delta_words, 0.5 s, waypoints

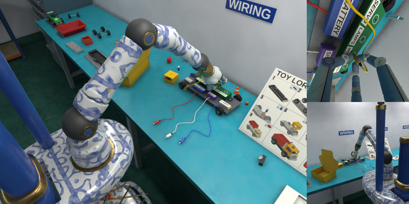R 289 708 869, 50 77 40, 59 -64 49, 14, tips 0 -23 147, 11 0 143, -11 -1 143. Base. Camera 790, -4 69 73, 100 5 0

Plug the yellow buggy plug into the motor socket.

R down 10 tipaway 0 close 14t500499500i483499491m518498490 B500500500
